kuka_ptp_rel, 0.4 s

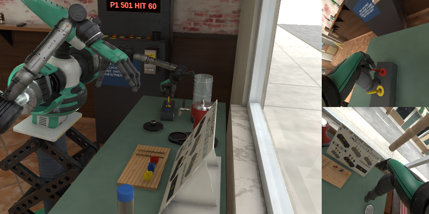R joints 111 79 -49 117 93 -105 36, 402 -327 406, 0 0 -100, 100 0 0, 96, tips 15 -12 123, 21 106 124, 4 106 125, -13 107 122, -28 104 102. L joints 105 67 -105 81 75 -112 140, 453 509 81, -8 -6 -99, 64 -76 -1, 5, tips 18 -32 107, 18 -62 108, 6 -44 74, -10 -40 65, -22 -39 59. Torso joints 199. Base. Camera 662 -1153 669, -14 92 -36, 99 16 2

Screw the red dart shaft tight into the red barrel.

L: PTP_REL {A1 -0.01, A2 0.04, A3 0.02, A4 0.05, A5 0.01, A6 0.02, A7 0.13}
L: GRIP(0.0)
L: SET_thumb({thumb_x 0.0, thumb_y -3.5, thumb_z 0.0})
L: SET_index({index_x 1.0, index_y 7.1, index_z 0.2})
